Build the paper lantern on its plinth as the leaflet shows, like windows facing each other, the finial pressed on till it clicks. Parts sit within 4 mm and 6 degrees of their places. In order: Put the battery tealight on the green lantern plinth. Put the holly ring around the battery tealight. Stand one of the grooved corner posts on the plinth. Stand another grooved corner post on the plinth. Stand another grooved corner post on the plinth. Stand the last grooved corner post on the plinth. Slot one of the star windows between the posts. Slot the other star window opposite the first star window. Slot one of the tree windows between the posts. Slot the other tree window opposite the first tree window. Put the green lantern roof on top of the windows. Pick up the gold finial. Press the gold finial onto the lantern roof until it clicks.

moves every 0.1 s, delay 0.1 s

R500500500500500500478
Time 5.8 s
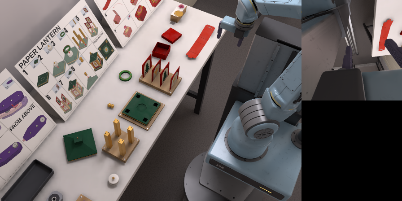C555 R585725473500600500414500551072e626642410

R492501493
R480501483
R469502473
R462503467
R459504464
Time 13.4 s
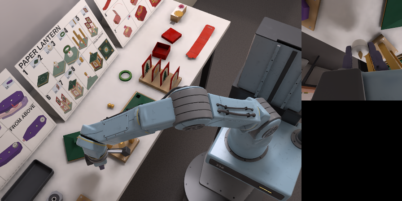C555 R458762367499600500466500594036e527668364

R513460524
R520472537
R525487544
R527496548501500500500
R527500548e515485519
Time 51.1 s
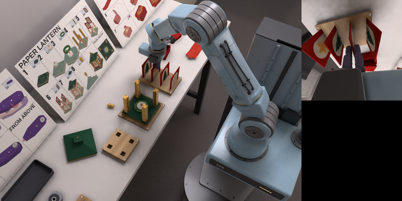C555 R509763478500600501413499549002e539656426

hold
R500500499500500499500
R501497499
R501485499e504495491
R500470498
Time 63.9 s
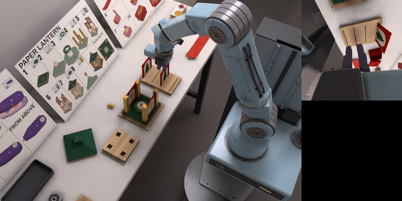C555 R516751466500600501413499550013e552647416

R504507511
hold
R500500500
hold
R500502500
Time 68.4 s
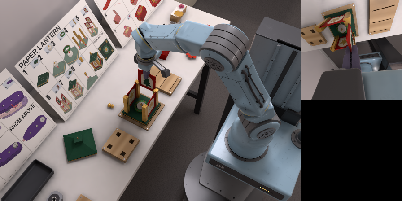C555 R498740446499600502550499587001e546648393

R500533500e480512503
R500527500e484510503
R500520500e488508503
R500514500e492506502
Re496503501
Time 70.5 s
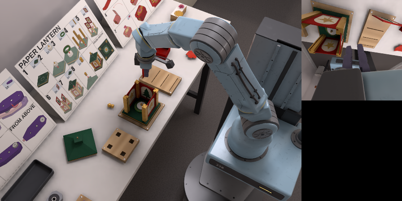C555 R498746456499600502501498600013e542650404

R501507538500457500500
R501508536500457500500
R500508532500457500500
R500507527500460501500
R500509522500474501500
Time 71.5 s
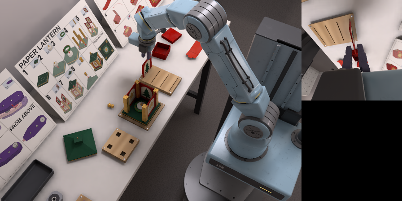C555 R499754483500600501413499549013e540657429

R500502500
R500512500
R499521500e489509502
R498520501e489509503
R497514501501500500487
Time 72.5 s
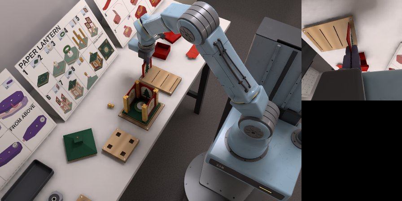C555 R498762484500600502413500550001e535661431

R499498500
R499486501500501501500
R499471501500502501500
R499457499501507501500
R499451495500512500500
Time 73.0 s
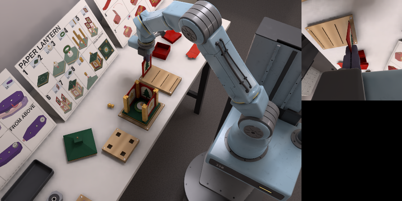C555 R498756484500600501414499551001e538659430

R497451484500519500500
R495457473500526500500
R493468460500532500500
R492479452499535499500
R491486448499535499500
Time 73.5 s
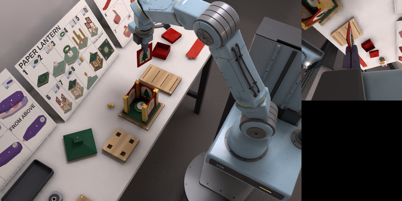C555 R496733472499600502442498581001e546649415

R490488447500536500500
R490489447500536500500
R490490447499536500500
R491492450499537499500
R492496453499537499500
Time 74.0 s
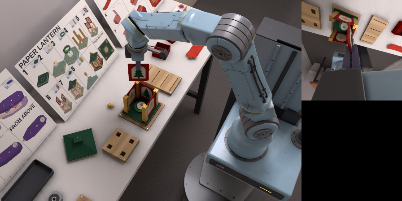C555 R490726444499600501505499600001e552645399

R493505462500529500500e500501477
R495513475500518500500
R497517487500509500500
R499515496
R500509500500501500500
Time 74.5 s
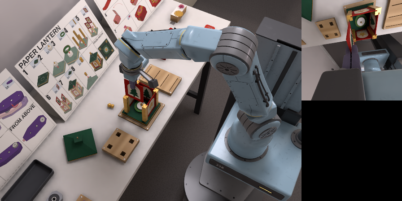C555 R487729427499600501548499588001e551645388

hold
R500500500
hold
hold
R500502500
R500505500
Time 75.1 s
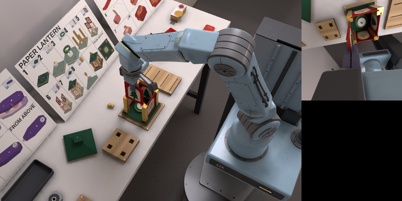C555 R487732426499600501549499587001e550646388

R500507500
R500506500
R500504499
hold
R500500500
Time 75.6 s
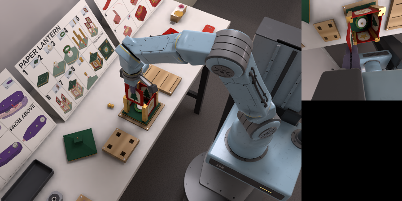C555 R487734426499600501549499587001e549646388

hold
R500502500
R500513500
R500525500
R499534500
R500537500
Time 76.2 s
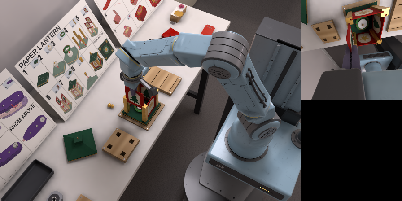C555 R487740426499600501549499587001e546648388

R500533500
R500527500
R501520500
R500513500
R500506500
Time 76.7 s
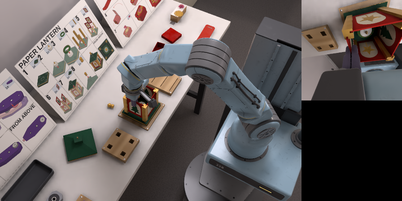C555 R486756426499600502549499587001e537653388

R500502500
hold
hold
R500501500500501500510
R500501500500501500507
R500500500500500500500
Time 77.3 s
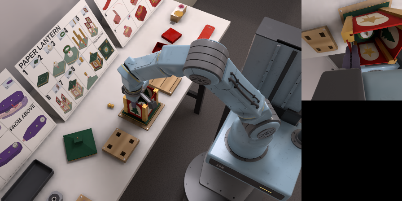C555 R486758426499600502549499587003e536654388

hold
R500492499
R499479498
R490472491500504500529
R474477481500512500500
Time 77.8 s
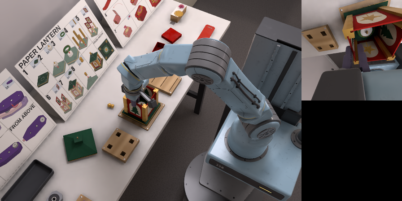C555 R486754426499600501549499587013e538652388

R461490472500517500500
R456503469500518500500
R454511469500518500500
R453514470499518500500
R452515472499518500500
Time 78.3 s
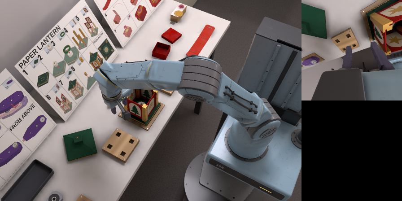C555 R466750412499600502572499569042e530661377

R450515475500518501500
R450515477500518501500
R449515478500519501500
R455516482500517500500
R466517486499511500500
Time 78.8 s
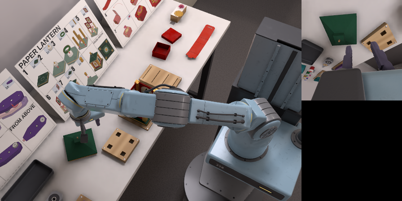C555 R439757399499600502591500541042e513682370

R480513493499505501500
R491506497
hold
hold
hold
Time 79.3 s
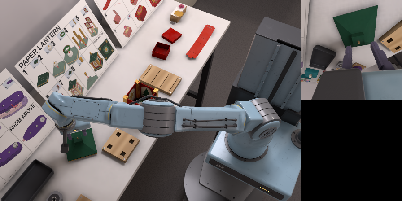C555 R429762394499600502595501531042e506693371

hold
R500511501
R500522502
R501522502
R502514501
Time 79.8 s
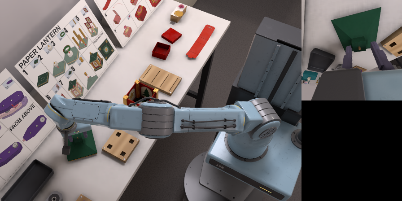C555 R429768395499600502595501531042e505695371

R502507500
hold
hold
R500499501501500500479
hold
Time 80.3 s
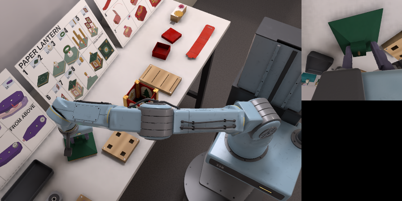C555 R430771395499600502595501531042e505696370

R500500500
hold
hold
hold
R500498500e500502498
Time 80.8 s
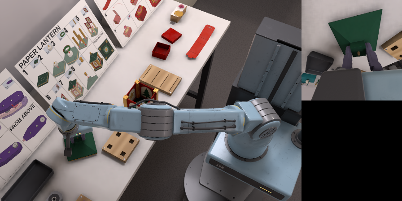C555 R430771395499600502595501531029e505696370

R500485500500502500490e503496498
R500469499500503500500
R501455500500504500500
R504451502499505500500
R514452506499508500500
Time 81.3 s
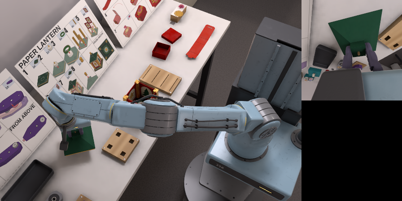C555 R430756395499600502596501527029e507692370

R525457512500511500500
R536471516500514499500
R543483521500516499500
R547490523500516500500e529471490
R548493524500515500500
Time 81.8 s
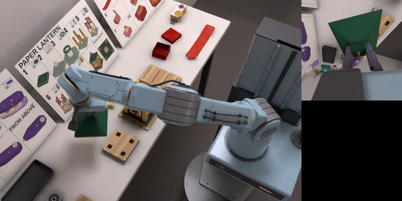C555 R448739403498600501600502502029e519674369

R547495528500516499500
R544495532500516499500
R541495534500515499500
R539495537501515499500
R537495540501516500500
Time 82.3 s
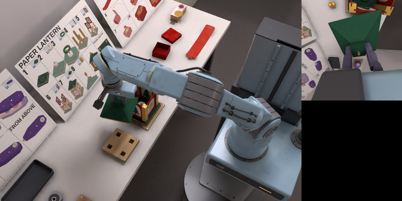C555 R472736420499600501597502474029e532662369

R535496539500516500500
R530499535500514500500
R524503528500510499500
R514508516500505499500
R506511506500502500500
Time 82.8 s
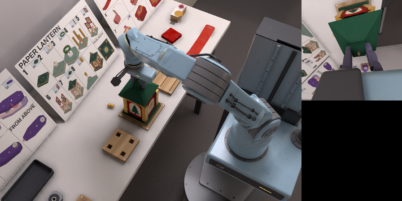C555 R489736437499600501587501451029e536657376

R502508501
hold
hold
hold
R500503500
R500507500
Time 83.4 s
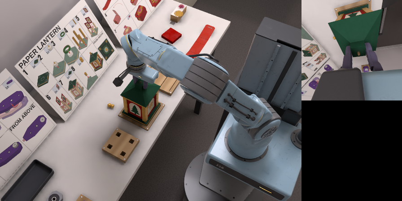C555 R490739438499600501587502451029e535658376

R500510500
R500510500
R500507500
hold
hold
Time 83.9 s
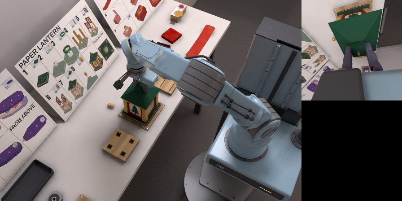C555 R490743438499600501587502451029e533659376

R500500500500500500512
hold
hold
hold
R500498500e499501497
